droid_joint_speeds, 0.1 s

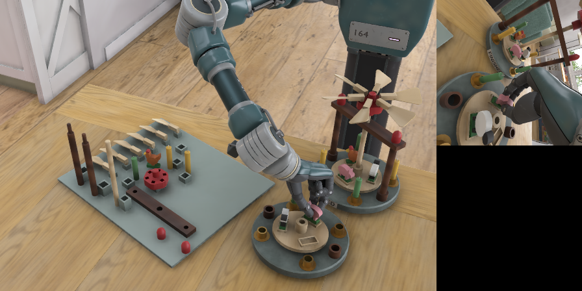R joints 91 28 -113 79 -39 69 46, 502 -4 69, 13 35 -93, -93 36 1, 8, tips 14 35 124, 23 57 126, 6 59 125, -10 42 56, -22 42 51. Torso joints 641. Base. Camera 1322 143 869, -72 -32 -62, -40 92 0

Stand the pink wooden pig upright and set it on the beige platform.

[0.00, 0.00, 0.00, -0.01, 0.00, 0.00, 0.00, 1.00, 0.000, 0.000, 0.000, 0.000, 0.000, 0.000, 0.000, 0.000, 0.000, 0.000, 0.000, 0.000, 0.000, 0.000, 0.000, 0.000, 0.000, 0.000, 0.00]
